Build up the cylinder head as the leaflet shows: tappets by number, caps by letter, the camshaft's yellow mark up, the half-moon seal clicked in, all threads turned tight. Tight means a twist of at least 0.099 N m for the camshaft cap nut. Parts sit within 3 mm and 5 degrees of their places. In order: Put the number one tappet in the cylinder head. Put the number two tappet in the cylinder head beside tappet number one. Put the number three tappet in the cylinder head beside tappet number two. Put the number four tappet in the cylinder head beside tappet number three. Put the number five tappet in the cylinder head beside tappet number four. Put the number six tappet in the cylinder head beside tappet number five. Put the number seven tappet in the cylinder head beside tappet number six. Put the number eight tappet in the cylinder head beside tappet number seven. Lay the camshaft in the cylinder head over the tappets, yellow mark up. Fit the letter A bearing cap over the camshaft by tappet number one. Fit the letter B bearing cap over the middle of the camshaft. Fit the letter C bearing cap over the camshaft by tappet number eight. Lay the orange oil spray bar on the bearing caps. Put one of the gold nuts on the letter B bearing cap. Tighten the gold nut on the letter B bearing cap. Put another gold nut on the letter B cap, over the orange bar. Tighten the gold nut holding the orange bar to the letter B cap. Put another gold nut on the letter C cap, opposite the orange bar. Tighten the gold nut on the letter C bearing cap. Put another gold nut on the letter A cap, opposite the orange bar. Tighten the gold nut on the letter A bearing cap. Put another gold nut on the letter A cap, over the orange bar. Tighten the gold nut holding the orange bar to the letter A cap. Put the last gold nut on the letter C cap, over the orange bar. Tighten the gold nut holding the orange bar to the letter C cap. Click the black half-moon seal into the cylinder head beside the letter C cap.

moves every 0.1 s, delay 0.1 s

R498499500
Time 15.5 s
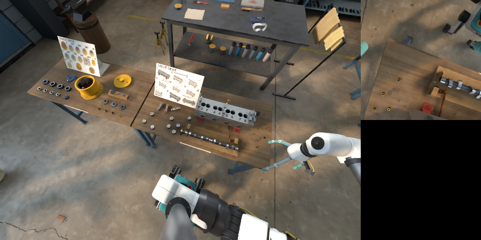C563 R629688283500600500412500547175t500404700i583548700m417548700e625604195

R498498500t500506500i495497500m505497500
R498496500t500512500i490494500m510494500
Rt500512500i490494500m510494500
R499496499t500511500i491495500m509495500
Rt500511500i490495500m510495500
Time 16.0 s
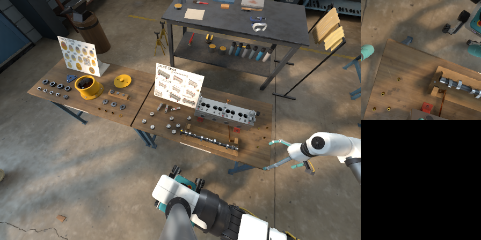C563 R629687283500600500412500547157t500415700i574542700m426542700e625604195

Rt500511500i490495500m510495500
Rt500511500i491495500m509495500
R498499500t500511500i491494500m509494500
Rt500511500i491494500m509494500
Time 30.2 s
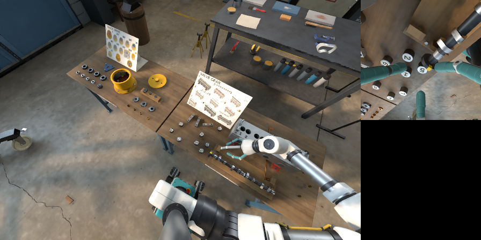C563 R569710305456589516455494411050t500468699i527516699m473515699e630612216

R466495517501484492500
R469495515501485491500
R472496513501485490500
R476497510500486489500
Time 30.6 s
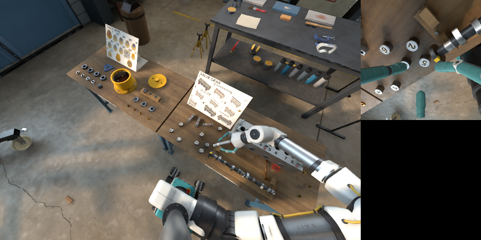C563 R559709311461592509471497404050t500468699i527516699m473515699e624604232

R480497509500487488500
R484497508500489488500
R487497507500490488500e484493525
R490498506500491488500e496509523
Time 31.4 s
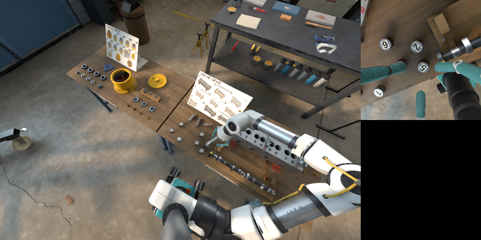C563 R552708315485599501496501400050t500468699i527516699m473515699e615600251

R499498503499495491500
R500498503500496492500
R500498502500497494500
R500498501500498495500
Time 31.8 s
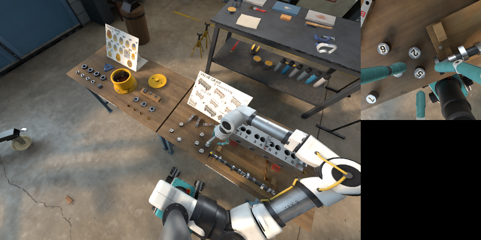C563 R553708316494600500501500400050t500468699i527516699m473515699e617609257

R500498501500499496500
hold
hold
hold
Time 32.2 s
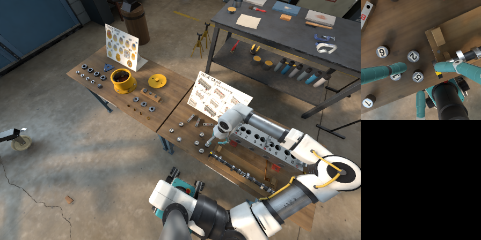C563 R553707317500600500504500400050t500468699i527516699m473515699e618613259

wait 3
R499499500
R501499499
hold
R501499499
hold
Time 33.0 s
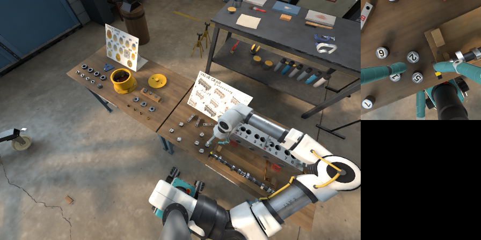C563 R554707317500600500504500400050t500468699i527516699m473515699e618613259

hold
R507496490e514514488
R516494479500501500500e519507473
R530491463500505500500e525501452
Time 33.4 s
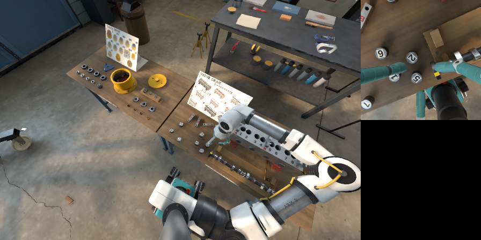C563 R555707315500600500504500400050t500468699i527516699m473515699e619614258

R540489451500509500500e528497434
R547488442500515500500e531504419
R550488437500519500500e531515410
R552488435499522500500e527524405
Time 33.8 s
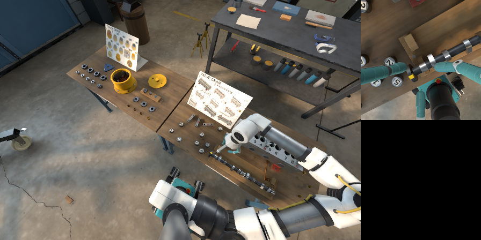C563 R569704300500600501493501400050t500468699i527516699m473515699e628614240

R552487435499523500500e521533402
R553487435499523500500e513542402
R552487436499521500500e506552405
R547489441498517499500e501555416
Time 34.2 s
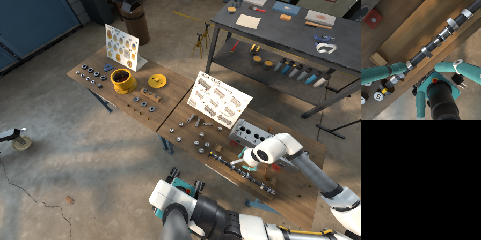C563 R586700280499600501468501405050t500468699i527516699m473515699e635623209

R540491449498513499500
R527494466498508499500
hold
hold
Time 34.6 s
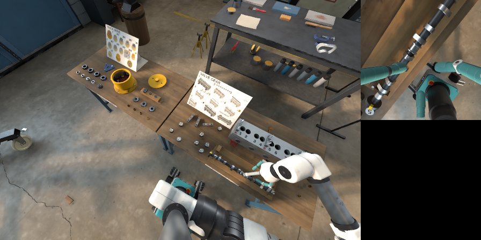C563 R598698265499600501454500411050t500468699i527516699m473515699e633640185

hold
hold
hold
hold
hold
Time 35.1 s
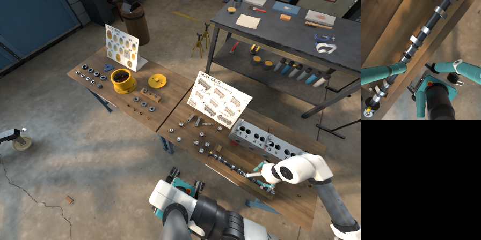C563 R599697264500600500454500411050t500468699i527516699m473515699e633641184

R497499500
hold
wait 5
R500499499501501500500
R501500499501502501500
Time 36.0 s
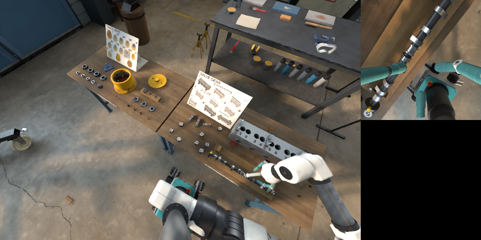C563 R598697264500600500454500411050t500468699i527516699m473515699e633641184

R502500499501504501500
R503501498501504502500
R503502499502505502500
R504503498502506503500
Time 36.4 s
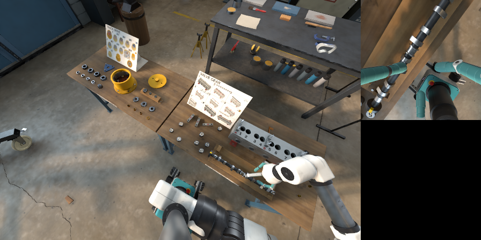C563 R599698264498600501451500413050t500468699i527516699m473515699e633642183

R504504498503507504500
R504505499503507505500
R504506500503507506500
R503507500503508506500
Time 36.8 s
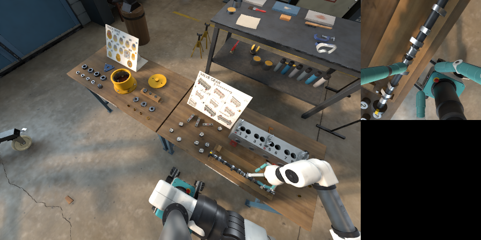C563 R601699263495600503446500416050t500468699i527516699m473515699e632647179

R502508502503508507500
R501510504504508508500
R499511506505508509500
R497512509505507510500
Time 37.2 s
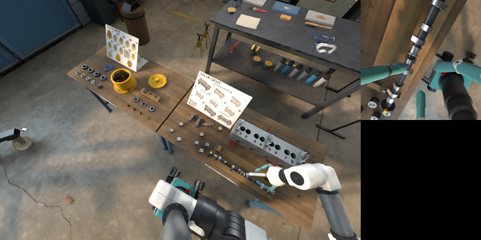C563 R602702264488599508439499421050t500468699i527516699m473515699e630652175

R494513512505506511500e494525492
R491513515505505511500e496561507
R488513519505504512500e497570514
R483513525506503512500e497574522
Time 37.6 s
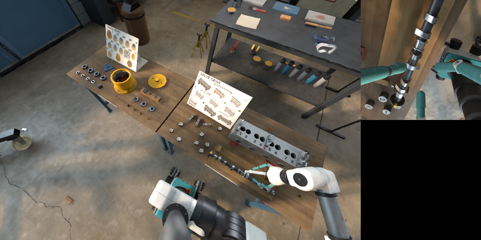C563 R600706267477596515433495426050t500468699i527516699m473515699e629658172

R475518533506501514500e498574531
R469516542507499515500e498568539
R466512544506497514500e498557542
R464507541506496512500e497546542
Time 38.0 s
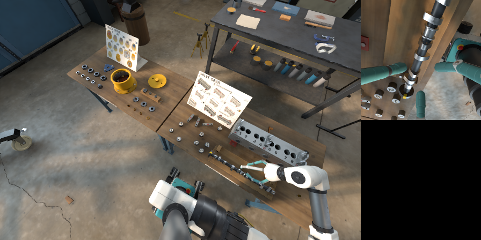C563 R594711276464591521431490428050t500468699i527516699m473515699e628678179

R462504541505494511500e498538544
R458502543505493510500e498532548
R455499543504491509500e499524552
R451496543504490507500e499517555
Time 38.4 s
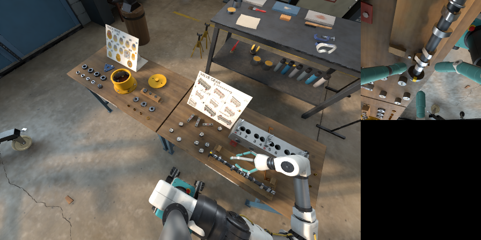C563 R582713290452584524437485424050t500468699i527516699m473515699e628692195

R449494541503489505500e499511559
R447492539503488503500e499504561
R445491536502487501500e498498563
R445490533502486499500e497491563
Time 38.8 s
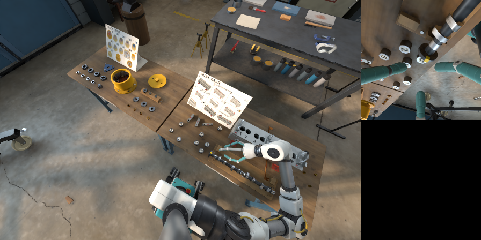C563 R566711303443580520448484416050t500468699i527516699m473515699e628697215

R445491530502486497500e496485563
R446492526501486495500e495479562
R448493522501486493500e494474560
R452494518501486491500e492469557
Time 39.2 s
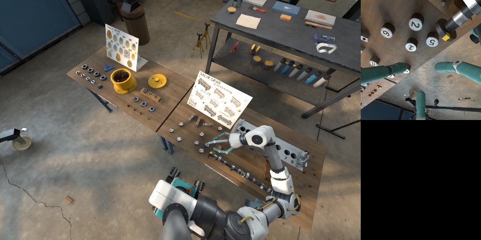C563 R549709313443581512462486409050t500468699i527516699m473515699e627693237

R456496515501487490500e490465554
R460499513501488488500e489462550
R465501511501489487500e488459547
R470502509501490486500e486458543
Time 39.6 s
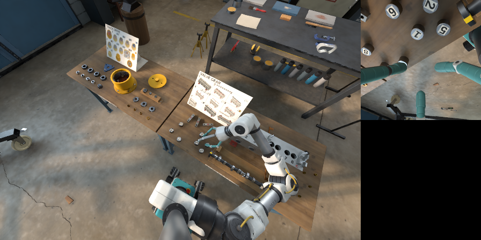C563 R535708318450587504475490404050t500468699i527516699m473515699e624682256

R475504507501491485500e486457538
R480505506501492485500e485457534
R485506506501493485500e484457530
R489506506501494485500e486459525
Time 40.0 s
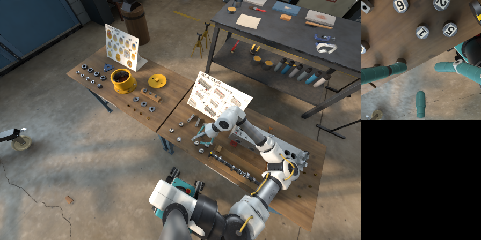C563 R528710321465594499485494401050t500468699i527516699m473515699e620668270

R494505506501495485500e485461522
R497505505501496486500e486464518
R499504505501497487500e486466515
R501504504501497488500e488471512
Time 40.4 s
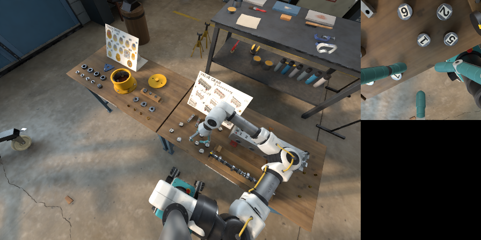C563 R527712322481598498490496401050t500468699i527516699m473515699e614655278

R502503504502498489500e488473510
R503503504502498490500e491477507
R503502503501499492500e491480506
R502501503501499494500
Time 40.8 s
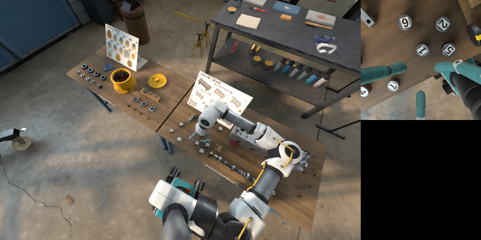C563 R528714324494600499492499400050t500468699i527516699m473515699e610645282

R502501502501500496500
R501500501501500497500
hold
hold
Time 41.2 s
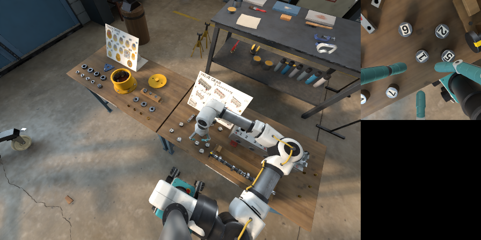C563 R530715325499600500493500400050t500468699i527516699m473515699e608642283

hold
hold
hold
R498500499
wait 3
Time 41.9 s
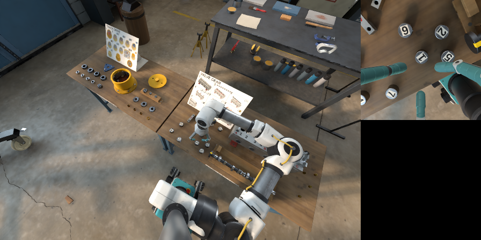C563 R530715325500600500493500400050t500468699i527516699m473515699e608642284

R499500499
R499508499
R499518499
R500530499e502514500
R500538500
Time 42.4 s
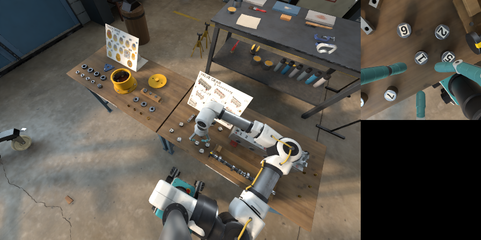C563 R530718325500600500493500400050t500468699i527516699m473515699e608643284

R501539500500499500500
R500534499
R500522500
R499511499500500500500
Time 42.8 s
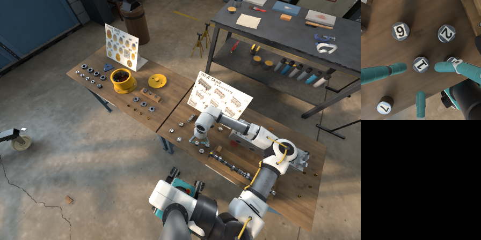C563 R531730324500600500494500400050t500468699i527516699m473515699e608648284

hold
hold
hold
R500508499500500501500
R500517499501500502500
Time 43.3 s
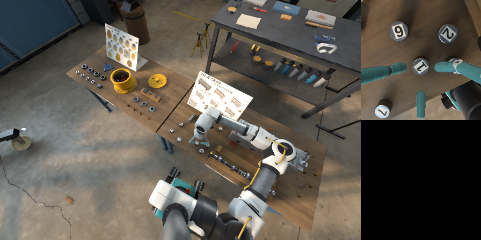C563 R531732325500600500494500400050t500468699i527516699m473515699e608650284

R500526499502500503500
R500528499503500503500
R500526499503501503500
R500523499
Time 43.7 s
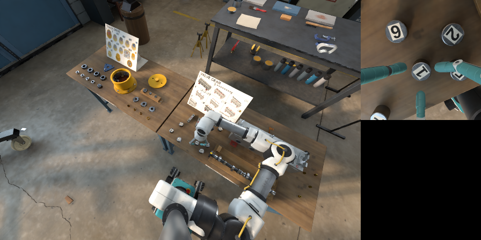C563 R531739324497600501494501400050t500468699i527516699m473515699e610654282

R499515499
hold
hold
R499499500
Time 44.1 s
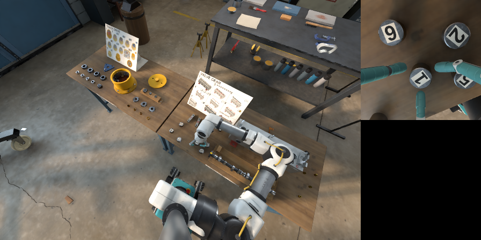C563 R531745324495600503493503400050t500468699i527516699m473515699e611658281

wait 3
Rt500503500i498499500m502499500
Rt500505500i496498500m504498500
Rt500505500
Rt500505500i496498500m504498500
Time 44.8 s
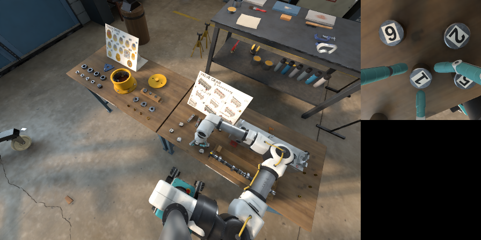C563 R531745325495600503493503400045t500471699i526515699m475514699e611658281

Rt500505500i496498500m504498500
Rt500505500i496498500
Rt500505500i496498500m504498500
Rt500501500i496498500m504498500
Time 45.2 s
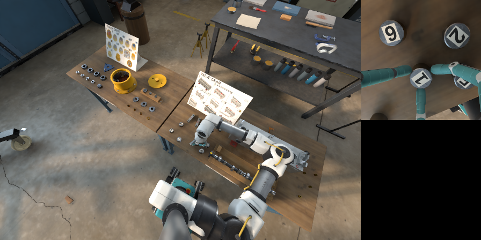C563 R531745325495600503493503400034t500477699i521512699m479512699e611658281

Rt500501500i500499500m500499500
Rt500511497i488493496m512493496
Rt500522492i475486490m525485490
Rt500529488i466480484m534480484
R499497499t500526490
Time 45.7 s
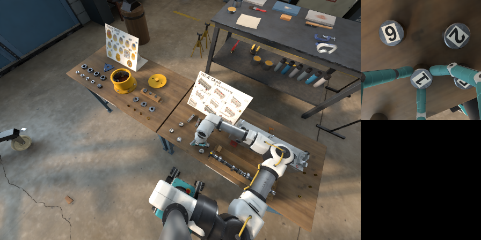C563 R531745325495600503493503400029t500480699i518511699m481512699e611658281

R499485500m533478484
R502470500
R516454503t500524491
R532444506e523470476
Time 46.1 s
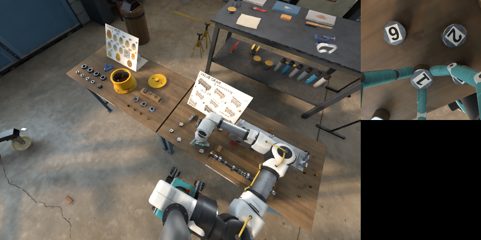C563 R532740325495600503493503400028t500482698i518511699m482513699e612657281

R550440510e528467467
R560440512
R565441513
R567441514
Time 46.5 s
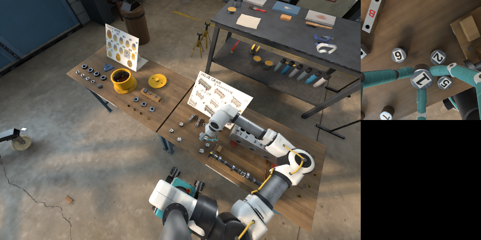C563 R548722328495600504493503400028t500482698i518511699m482512699e619647272

R568442514500499500500
R569443514
R571446514
R573450515
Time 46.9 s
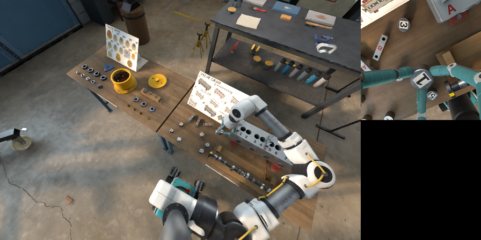C563 R570703333495600504493503400028t500482698i518511699m482512699e626640261

R577460516
R578474516
R572502515
R561527512t500524492i467481485m533477484
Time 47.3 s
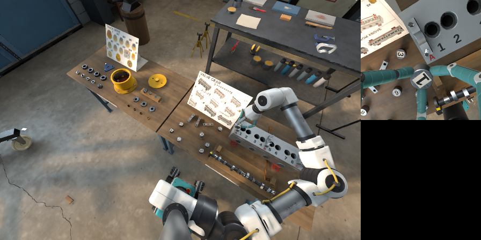C563 R595692338494600503494503400028t500482698i518511699m482512699e629636254

R540545508
R521546504e505518495
R507532501
R500516500
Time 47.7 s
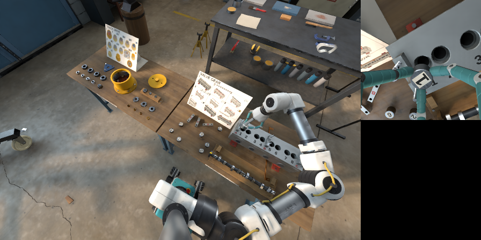C563 R608705340494600503494502400028t500481698i517511699m481512699e630641252

R498504500501500500500
hold
hold
hold
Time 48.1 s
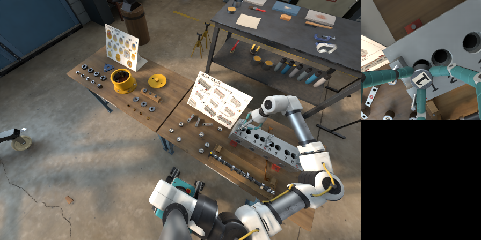C563 R609707340495600504494503400028t500481698i517511699m481512699e631642251

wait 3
R498498500
hold
Rt500524492m534478483
hold
hold
R499500499
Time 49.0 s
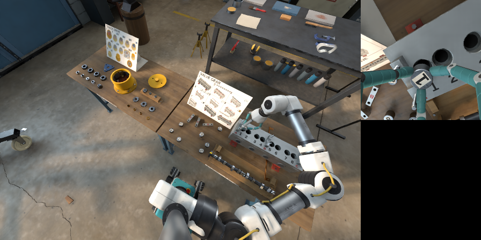C563 R609707340494600504494503400028t500481698i517511699m481512699e631642251

R499502499
R500504499
R500505499
R500506499
R500506499
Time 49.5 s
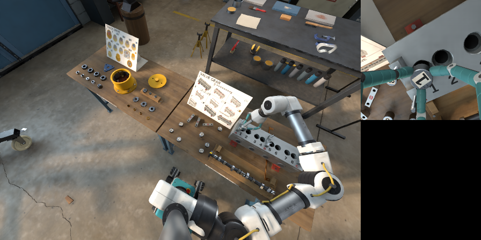C563 R609709340495600504494503400028t500481698i517511699m481512699e631643251

R499506499
R499505499
R499505500
R499505500
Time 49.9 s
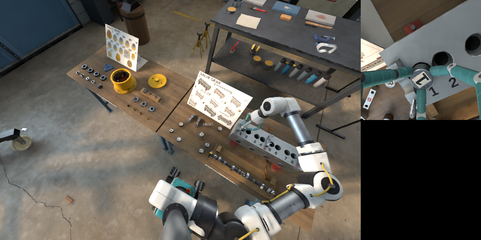C563 R609711340494600504494503400028t500481698i517511699m481512699e631644251

R499504500
hold
hold
hold
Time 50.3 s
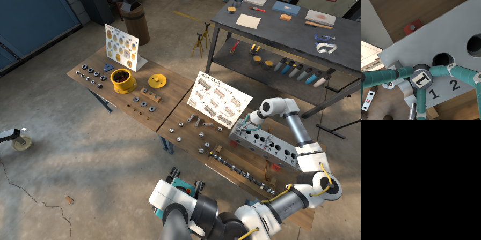C563 R609713340494600504494503400028t500481698i517511699m481512699e631645251

Rt500521493i470482487m531481486
Rt500510497i486492495m515491495
Rt500499500i500500501m500500501
Ri501501500m499500500
Rt500498500i501501500m499500500
Ri501501499m499500499
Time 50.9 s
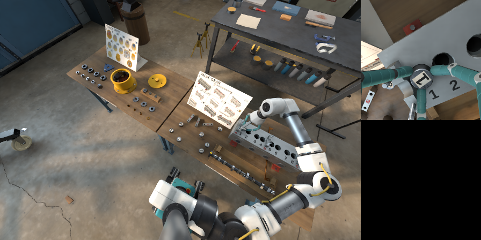C563 R609713340494600504494503400033t500479699i520513700m480513700e631645251

Rt500499500
R498490499m499500500
R497477499m499500500
R491459498499500499500t500499500
